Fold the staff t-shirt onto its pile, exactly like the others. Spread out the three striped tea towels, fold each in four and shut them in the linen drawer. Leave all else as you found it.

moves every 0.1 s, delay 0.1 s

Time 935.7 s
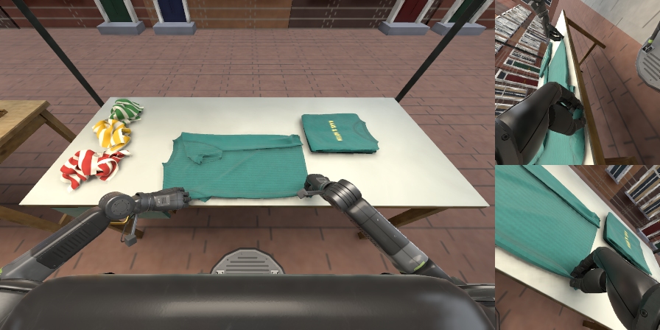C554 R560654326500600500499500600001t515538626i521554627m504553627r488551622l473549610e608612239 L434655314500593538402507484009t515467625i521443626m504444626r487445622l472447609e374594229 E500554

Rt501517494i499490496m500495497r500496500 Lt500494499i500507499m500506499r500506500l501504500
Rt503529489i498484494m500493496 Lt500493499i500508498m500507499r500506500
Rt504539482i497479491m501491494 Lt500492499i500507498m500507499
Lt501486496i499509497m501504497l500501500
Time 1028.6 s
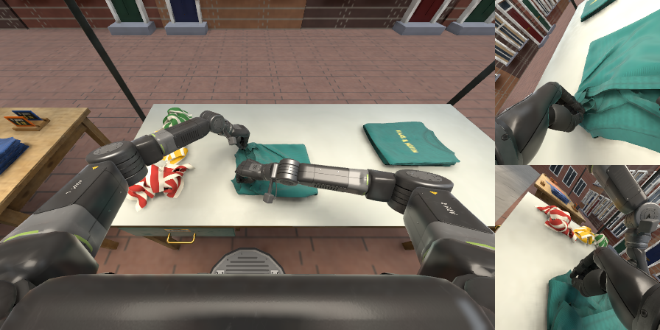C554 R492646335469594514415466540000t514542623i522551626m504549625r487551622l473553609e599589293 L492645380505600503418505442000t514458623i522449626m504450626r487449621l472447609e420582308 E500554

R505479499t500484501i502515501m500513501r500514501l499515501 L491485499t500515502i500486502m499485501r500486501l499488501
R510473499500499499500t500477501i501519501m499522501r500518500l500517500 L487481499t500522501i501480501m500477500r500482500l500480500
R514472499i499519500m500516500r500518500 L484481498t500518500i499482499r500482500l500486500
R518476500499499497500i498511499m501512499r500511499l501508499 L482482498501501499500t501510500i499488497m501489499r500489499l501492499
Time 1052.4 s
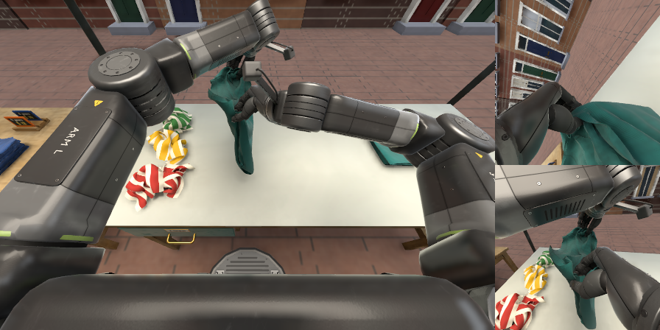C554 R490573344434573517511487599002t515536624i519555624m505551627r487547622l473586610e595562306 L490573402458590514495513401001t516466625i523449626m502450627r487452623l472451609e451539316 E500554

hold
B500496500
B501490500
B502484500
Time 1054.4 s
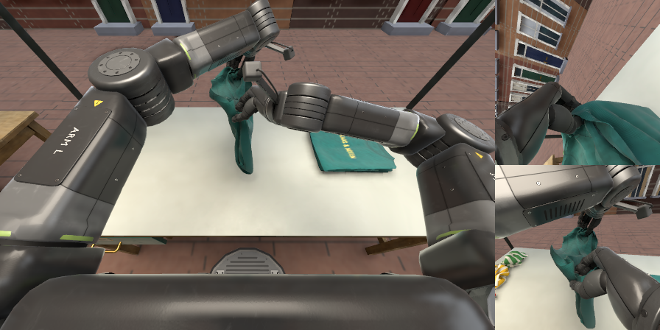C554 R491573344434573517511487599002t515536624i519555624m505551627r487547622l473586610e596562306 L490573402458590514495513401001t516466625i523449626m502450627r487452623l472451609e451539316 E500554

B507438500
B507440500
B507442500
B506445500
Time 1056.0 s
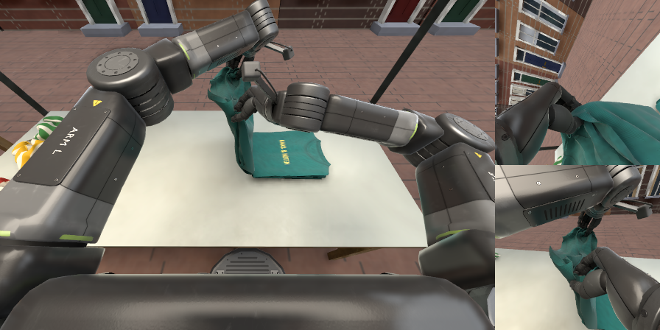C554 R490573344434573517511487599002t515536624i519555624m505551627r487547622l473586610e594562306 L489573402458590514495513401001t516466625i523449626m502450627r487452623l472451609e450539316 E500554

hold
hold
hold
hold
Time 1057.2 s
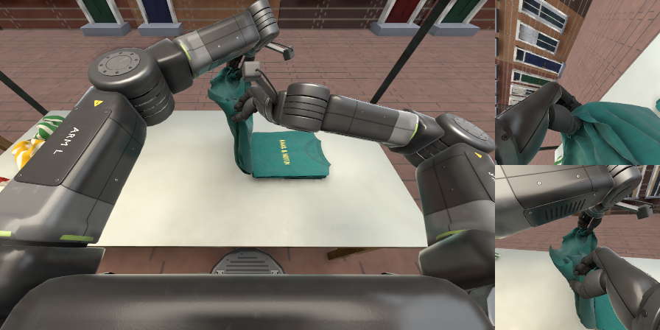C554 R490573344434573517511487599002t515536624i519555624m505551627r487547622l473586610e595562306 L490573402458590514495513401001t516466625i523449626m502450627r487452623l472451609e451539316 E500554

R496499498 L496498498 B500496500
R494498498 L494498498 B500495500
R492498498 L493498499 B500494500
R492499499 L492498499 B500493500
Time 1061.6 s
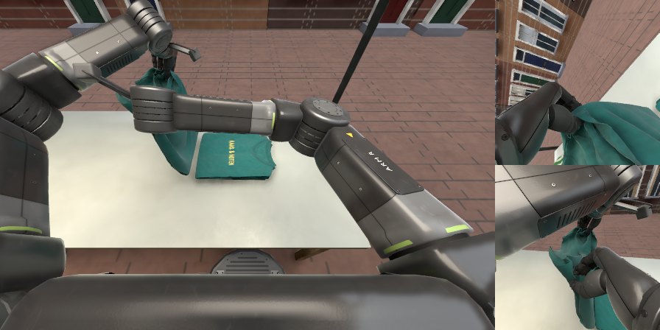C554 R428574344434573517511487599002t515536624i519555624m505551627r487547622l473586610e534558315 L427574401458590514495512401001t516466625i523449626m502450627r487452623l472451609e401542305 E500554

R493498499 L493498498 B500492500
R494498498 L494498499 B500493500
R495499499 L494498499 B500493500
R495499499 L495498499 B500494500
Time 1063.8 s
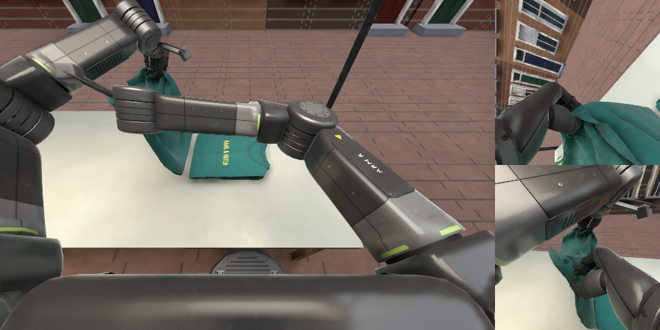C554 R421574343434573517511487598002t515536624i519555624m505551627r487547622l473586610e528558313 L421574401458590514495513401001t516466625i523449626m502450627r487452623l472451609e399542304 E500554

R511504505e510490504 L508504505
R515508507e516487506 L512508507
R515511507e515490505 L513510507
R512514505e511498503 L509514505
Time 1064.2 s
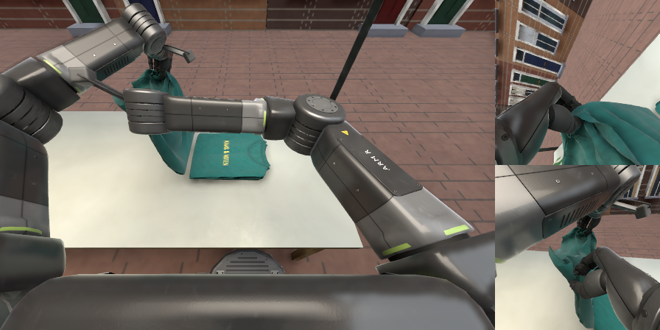C554 R425576346434573517511487598002t515536624i519555624m505551627r487547622l473586610e532555315 L423576403459590514495513401001t516466625i523449626m502450627r487452623l472451609e401543306 E500554

R507514502 L506514503501500501500
R504518500 L504518500
R504518500500500501500 L504518499
R509516499500500503500 L509516499501501503500
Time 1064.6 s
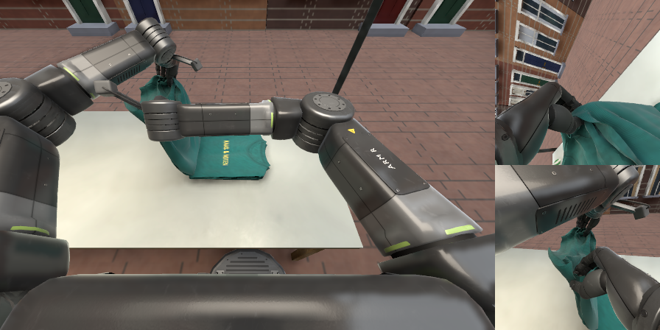C554 R428583347434573517511487599002t515536624i519555624m505551627r487547622l473586610e536556315 L426583405458590514495513401001t516466625i523449626m502450627r487452623l472451609e403546307 E500554

R514513499500500504500 L515513500501501505500
R520512499500500505500e520513502 L521511499501501506500
R522510499500500506500 L521510499501500506500
R522509499500499505500 L521509499501500506500
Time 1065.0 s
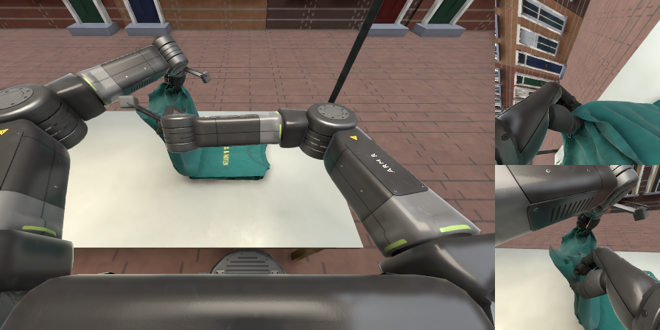C554 R432589348430570517512488598002t515536624i519555624m505551627r487547622l473586610e542562316 L431589406453587515493513401001t516466625i523449626m502450627r487452623l472451609e407549309 E500554

R520509499500499504500e522518499 L520508499501500505500
R520509499500500504500 L520508499501501504500
R520509499500500504500 L520508499501501504500
R520507499500500504500 L520507499501500504500
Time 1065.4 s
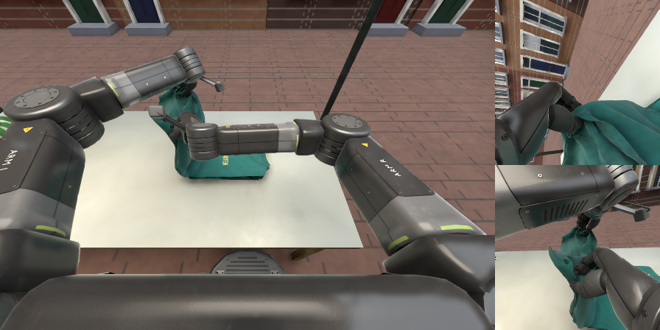C554 R440593348426565517512488599002t515536624i519555624m505551627r487547622l473586610e552569316 L438593406447583516491514401001t516466625i523449626m502450627r487452623l472451609e413551312 E500554

R521507499500500504500 L521507499501500504500e519502507
R520507499500500504500 L521507499501500504500e519501506
R520508499500500503500 L520507499501501504500
R520509499500500503500e521507495 L520508499501501504500
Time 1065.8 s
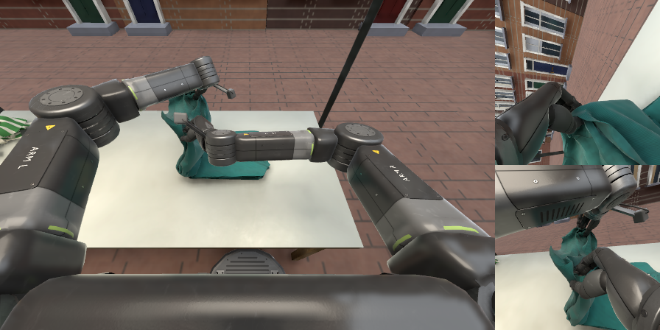C554 R449597348422560517513489599002t515536624i519555624m505551627r487547622l473586610e563575314 L447597406442579518490515402001t516466625i523449626m502450627r487452623l472451609e421552315 E500554

R519509499500500503500e521507494 L520509499500500504500
R519509499500500503500e520509493 L520509499500500504500
R519510499500500503500e520510492 L519509499501501503500
R519511499500500503500e520510492 L519510499501501503500
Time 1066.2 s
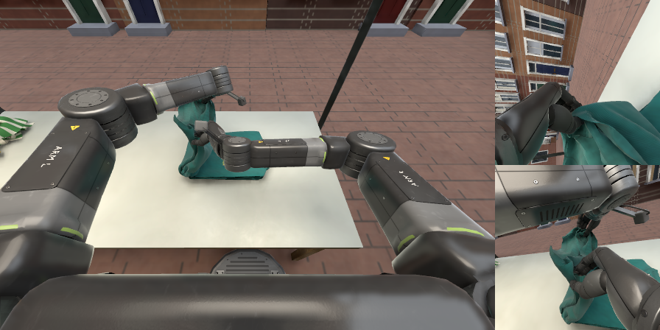C554 R456601348420557517514489599002t515536624i519555624m505551627r487547622l473586610e569578312 L454601406438576518489514402001t516466625i523449626m502450627r487452623l472451609e427554316 E500554

R518510499500500504500e520510491 L518509500501500503500
R518511499500500503500 L519511499501500504500
R518510499500500503500 L518510499501501504500
R515508499500500503500 L515508499
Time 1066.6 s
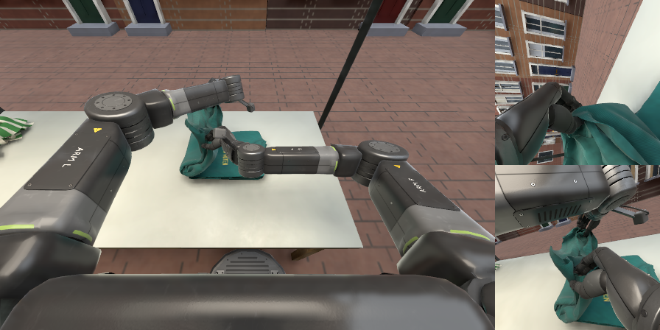C554 R464606348417553517514490599002t515536624i519555624m505551627r487547622l473586610e579583307 L462606406434573519488515402001t516466625i523449626m502450627r487452623l472451609e438558317 E500554

R511506499 L510505499500500502500
L505503498500500501500
R501500499
hold
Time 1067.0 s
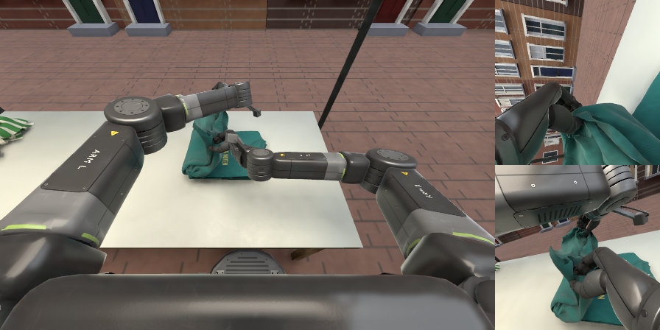C554 R468608348416551517514491599002t515536624i519555624m505551627r487547622l473586610e582585305 L466608406432571520487514402001t516466625i523449626m502450627r487452623l472451609e441560317 E500554

hold
hold
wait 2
L501498500
R500498499
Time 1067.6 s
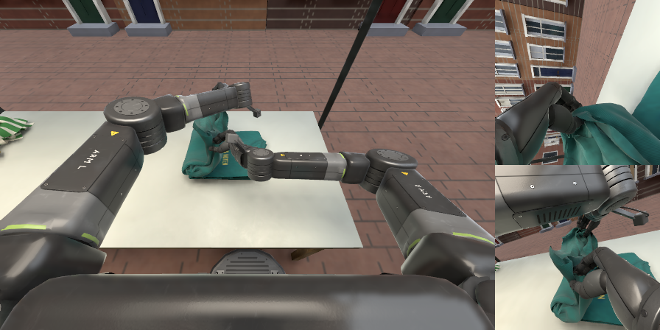C554 R468609348416552517514491599002t515536624i519555624m505551627r487547622l473586610e582585305 L466608406432571520487514402001t516466625i523449626m502450627r487452623l472451609e441560317 E500554

hold
hold
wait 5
R500498499e501500503 L499498499e500501501
Re501502504 L499497499e498503502
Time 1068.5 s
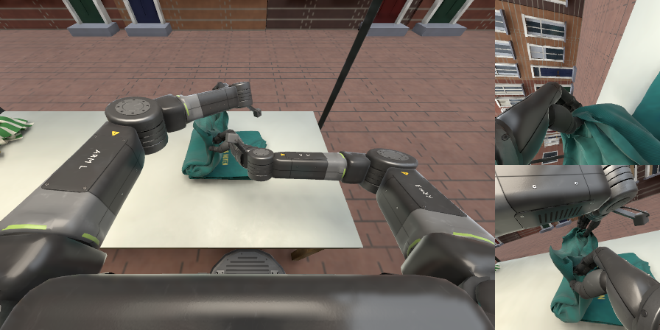C554 R468608348416552517514491599002t515536624i519555624m505551627r487547622l473586610e582585305 L466608407432571520487514402001t516466625i523449626m502450627r487452623l472451609e441560317 E500554

Re501505505 Le497506502
Re501506506 Le497507503
Re501507507 Le496509503
Re501508508 L500498498e496510504
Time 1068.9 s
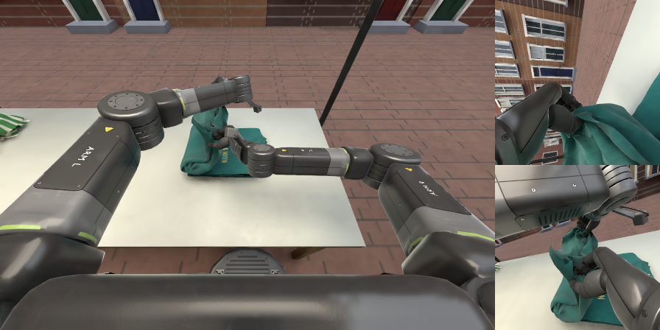C555 R468602347416551517514491599002t515536624i519555624m505551627r487547622l473586610e583581307 L466602405432571520487514402001t516466625i523449626m502450627r487452623l472451609e439557317 E500554

R500497499e501509508 Le496510504
Re501509508 Le496510504
Re501509508 Le496510504
Re500509508 L500498499e497511504
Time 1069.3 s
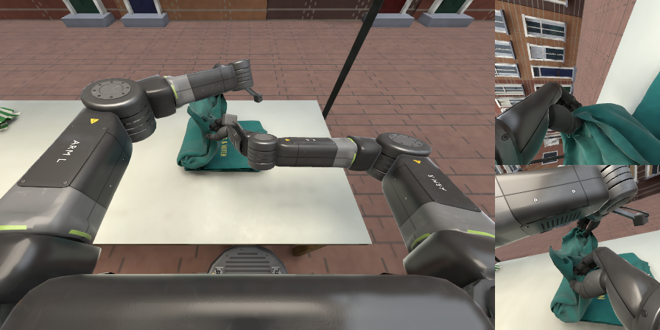C556 R468593344416552517514491599002t515536624i519555624m505551627r487547622l473586610e583576308 L466593403432571520487514402001t516466625i523449626m502450627r487452623l472451609e437552316 E500554

R500499499e500509508 Le497511504
Re500509508 Le497510504
R500499499e500508507 L500499499e498508504
Re500506506 L500499499e499506503
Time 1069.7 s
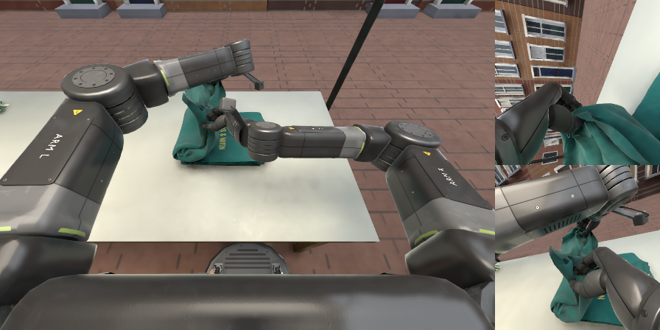C558 R468585341416552517514491599002t515536624i519555624m505551627r487547622l473586610e583571308 L466584400432571520487514402001t516466625i523449626m502450627r487452623l472451609e435547315 E500554

R500500498 L499500499e499504502
Le500503501
L500499499
hold
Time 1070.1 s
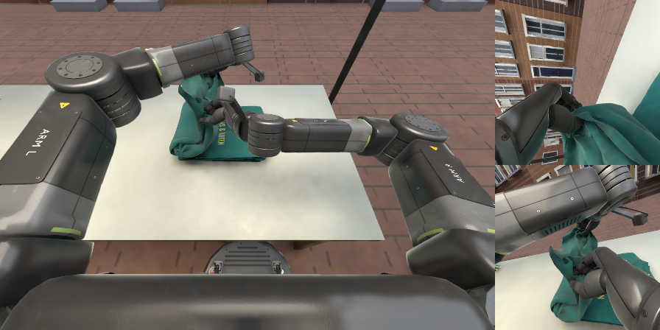C558 R468581340416552517514491599002t515536624i519555624m505551627r487547622l473586610e583569307 L466581398432571520487514402001t516466625i523449626m502450627r487452623l472451609e435545314 E500554

hold
hold
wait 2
R504502499500500501500 L504502498
R508506499500500502500 L508506498501501500500
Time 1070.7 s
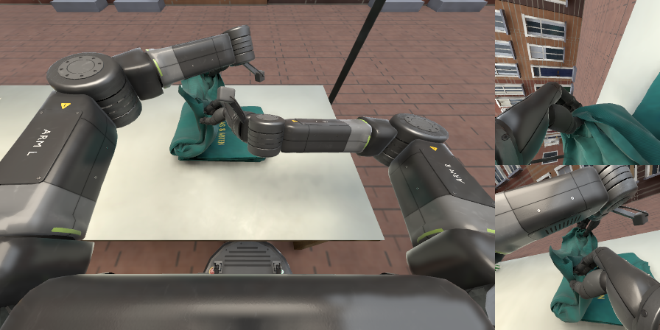C558 R468582340416552517514491599002t515536624i519555624m505551627r487547622l473586610e583569307 L466581398432571520487514402001t516466625i523449626m502450627r487452623l472451609e435545314 E500554

R513510499500500504500 L513510499502501501500
R515512500500500505500 L515512499502502501500
R517514500500500505500 L517513499502502501500
R517514499500500504500 L516513499502502501500
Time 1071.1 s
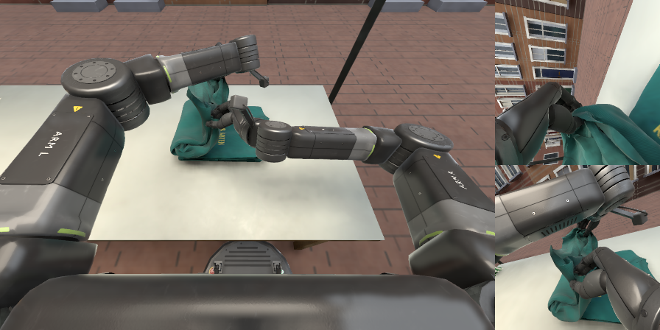C558 R473586340413547517515492599002t515536624i519555624m505551627r487547622l473586610e590576302 L472586398432570523484516403001t516466625i523449626m502450627r487452623l472451609e439548314 E500554

R516514499500500504500e518510486 L516513499502502501500
R516513499500500504500 L515512499503502501500
R516513499499499504500 L516513499
R516513499499499504500 L516513499502501501500
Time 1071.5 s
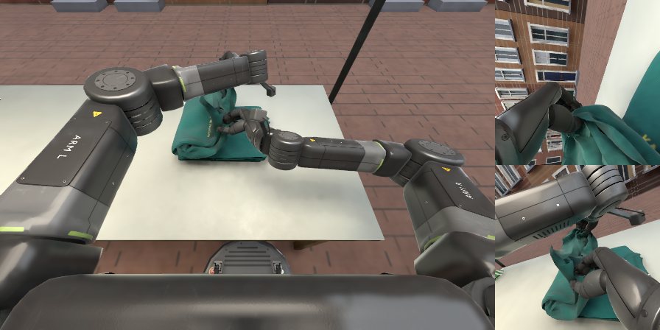C558 R480592340411542517515493599002t515536624i519555624m505551627r487547622l473586610e597580295 L479592399432568526482519404000t516465625i522449626m501450627r487452622l472451609e445552314 E500554

R515514500500500505500 L516512499502501502500m504512494
R515514499500500505500 L515513499501501503500e519516497
R516514499500500504500 L515514499501502504500e519520496
R516513500500500504500 L515514499501502504500e521520495
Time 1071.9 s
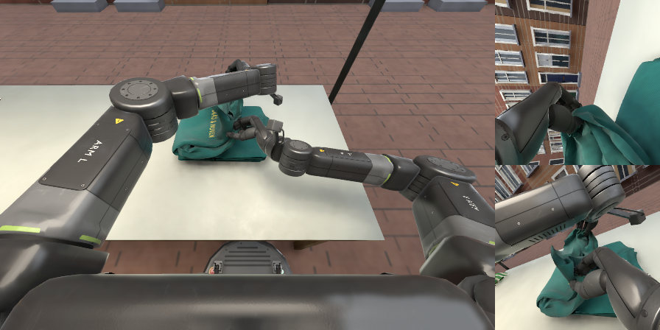C558 R487598340408536516515494599002t515536624i519555624m505551627r487547622l473586610e603585288 L485598399430565528480520404000t517465625i523450626m506449627r487453622l472451609e453558313 E500554

R515514499500500504500 L516513499501501503500m499513493e523515494
R515514499500500504500 L516512499501501503500
R516512499500501505500 L516512499502501504500
R517512499500500505500e508518474 L516511499502502505500m503512493
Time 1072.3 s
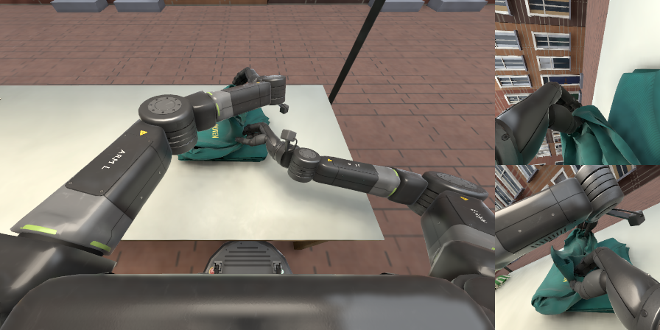C558 R494603340406530516516495599002t515536624i519555624m505551627r487547622l473586610e608590280 L492603399427561530477520405000t517464624i523449626m502450627r487453622l472451609e463563311 E500554

R517512499500500506500e506521471 L517511499501502505500e531514487
R517511500500500506500e504521471 L517510500501502504500
R514508500500500505500e502517476 L514509499501501503500
R510506499500500503500 L509505499502501503500
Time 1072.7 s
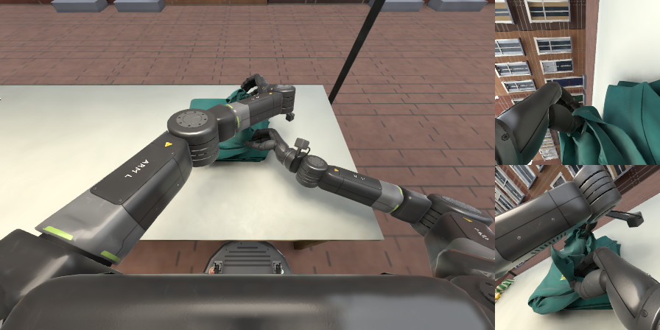C558 R501608341404522516516497599002t515536624i519555624m505551627r487547622l473586610e610598268 L499608400424556533474519406000t517464624i523449626m502451627r487453622l472451609e476568305 E500554

R504503499 L505502498
hold
R499499499
hold
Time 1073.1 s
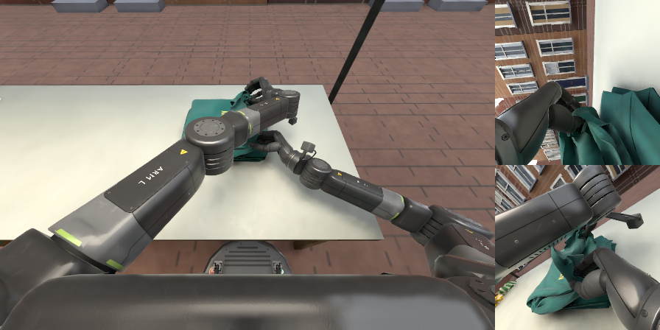C558 R503610341404521516516497599002t515536624i519555624m505551627r487547622l473586610e610599267 L501609399423554534473520406000t517464624i523449626m502451627r487453622l472451609e479568304 E500554

hold
hold
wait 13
L499498499500500499500t502471487i497518492m503509494r500498500l499498500
L500498500500500498500t500487495i498502498m502496498r499489501l497490501
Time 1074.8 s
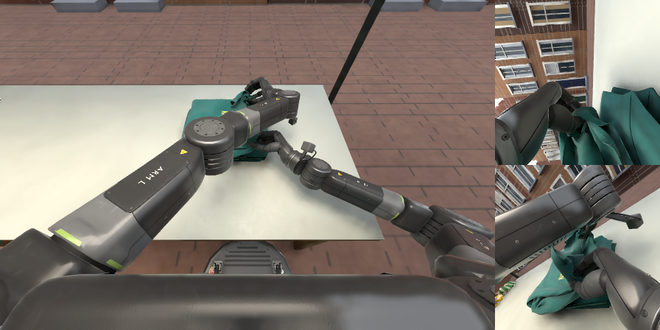C558 R503610341404521516516497599002t515536624i519555624m505551627r487547622l473586610e610599266 L501609399423554534473520406000t517464624i522449626m502451627r487453622l472451609e479568304 E500554

L500498501500500497500t499509500i500483501m501479501r499473502l499476501
L501498501500500497500t499520500i501475499m501477500r500476500l501474500
L500498501500500496500t498524501i500476499m502483499r501485499
L501498501500501496500t499514500i500488499m501489498r501493498
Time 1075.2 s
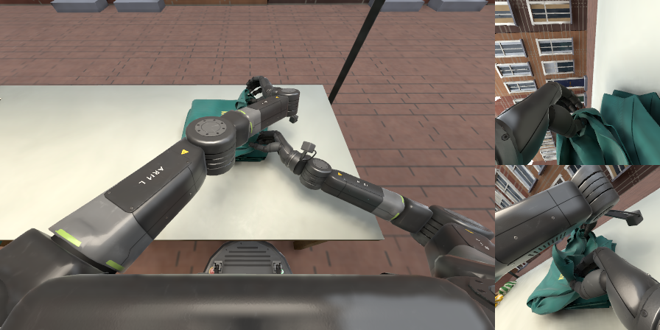C558 R503610341404521516516497599002t515536624i519555624m505551627r487547622l473586610e610599266 L502609400425557534473521406031t516475624i521430626m503430626r487428623l471426610e480568303 E500554

L500497501501501496500t500504500m501495499r501495499l501496499
L501497501501500496500m500497500
L500498501500500496500t500499500
L501498500500500496500
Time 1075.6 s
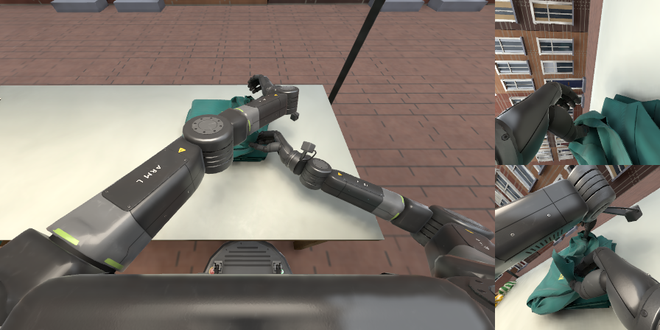C558 R503610341404521516516497599002t515536624i519555624m505551627r487547622l473586610e610599266 L503609401429561535474523406046t515484624i521423625m504423625r488422622l473421609e479567304 E500554

L500498500500500496500
L500498501501500496500
L500497501501501496500
L501497501500501497500
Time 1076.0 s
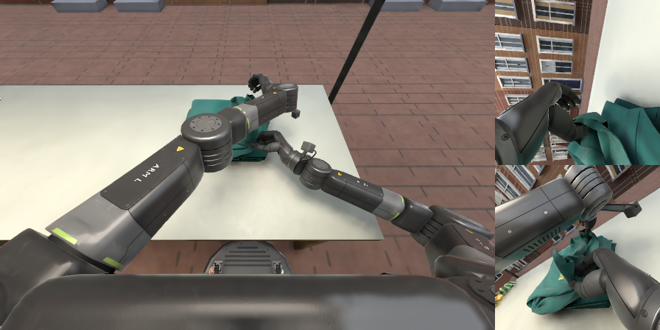C558 R503610341404521516516497599002t515536624i519555624m505551627r487547622l473586610e610599266 L504609402433565535475525406045t515483624i521423625m504423625r488422622l473420609e477567305 E500554

L500498500500500497500
L501499499
hold
hold
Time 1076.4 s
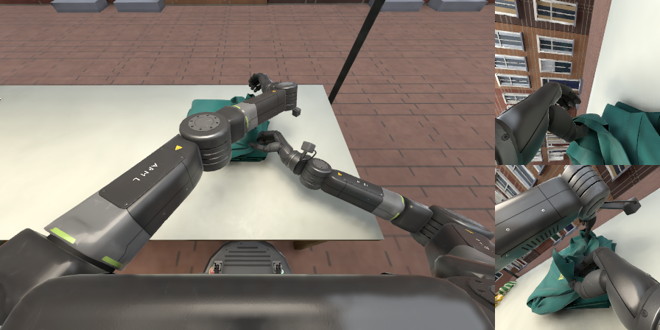C558 R503610341404521516516497599002t515536624i519555624m505551627r487547622l473586610e610599266 L504609403434567535476526406045t515483624i521423625m504423625r488422622l473420609e478566305 E500554

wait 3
L498498499
L497498499
hold
L498499498500500499500
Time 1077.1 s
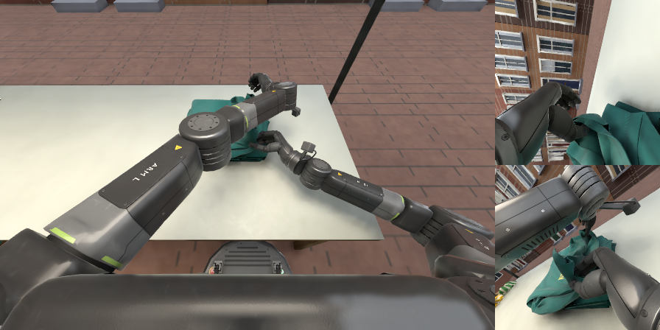C558 R503610341404521516516497599002t515536624i519555624m505551627r487547622l473586610e610599266 L504609403434567535476526406045t515483624i521423625m504423625r488422622l473420609e477566305 E500554

hold
hold
hold
L502491499500500496500
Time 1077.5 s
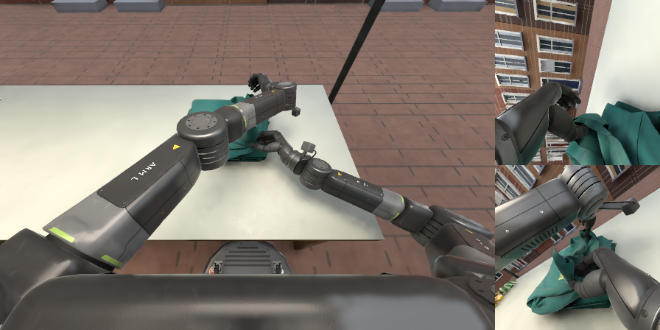C558 R503610341404521516516497599002t515536624i519555624m505551627r487547622l473586610e610599266 L504609403435567535476526406045t515483624i521423625m504423625r488422622l473420609e476567305 E500554

L504484498500500492500
L504477498499499488500
L503475498499500485500
L500471497498502485500
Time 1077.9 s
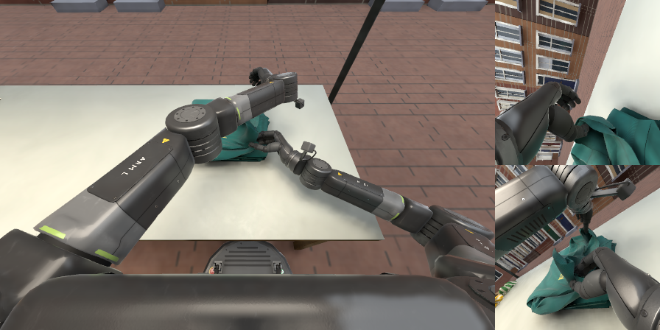C558 R503610341404521516516497599002t515536624i519555624m505551627r487547622l473586610e610599266 L506603402444575534480528406045t515483624i521423625m504423625r488422622l473420609e472564308 E500554

L495471495496505486500
L492470492495507486500e457489511
L489471490495508487500e456490508
L486471489495509487500
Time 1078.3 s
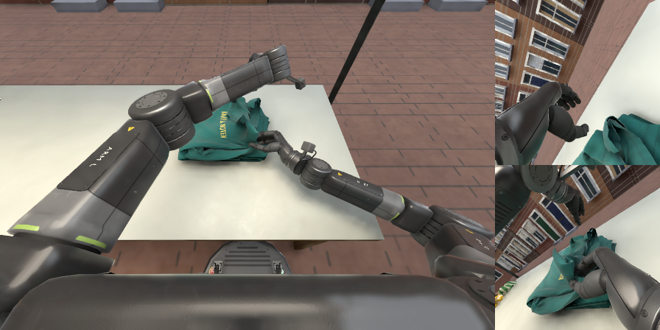C558 R503610341404521516516497599002t515536624i519555624m505551627r487547622l473586610e610599266 L505590400466588534477527406045t515483624i521423625m504423625r488422622l473420609e451559313 E500554

L484474488494509487500
L483480487494509487500
L483486487495510489500
L480491487496512491500
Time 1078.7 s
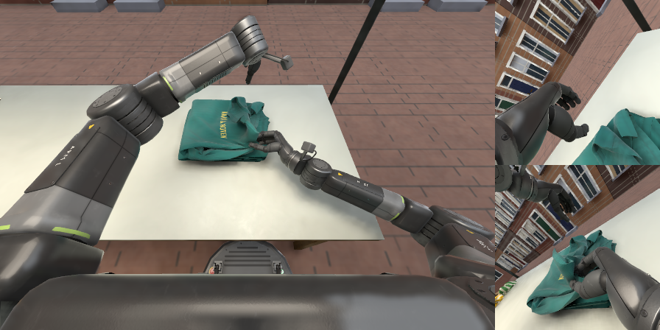C558 R503610341404521516516497599002t515536624i519555624m505551627r487547622l473586610e610599266 L500582395486594530469525408045t515483624i521423625m504423625r488422622l473420609e434559314 E500554

L477493487496514493500
L474495486497515494500
L472496485497515494500
L468497485497515495500
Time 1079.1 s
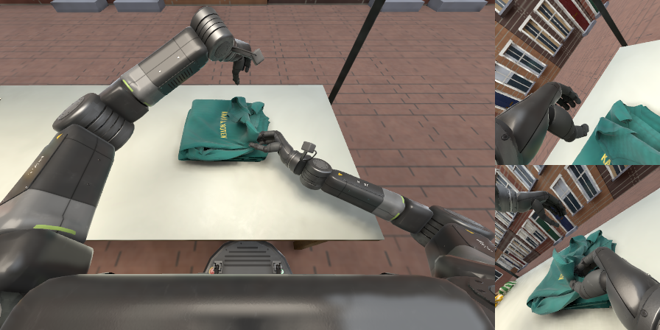C558 R503610341404521516516497599002t515536624i519555624m505551627r487547622l473586610e610599266 L491580390499596528455525414045t515483624i521423625m504423625r488422622l473420609e422561311 E500554

L465496484497515495500e460503484
L462498483496515495500
L462498484496515495500
L467498486497513495500
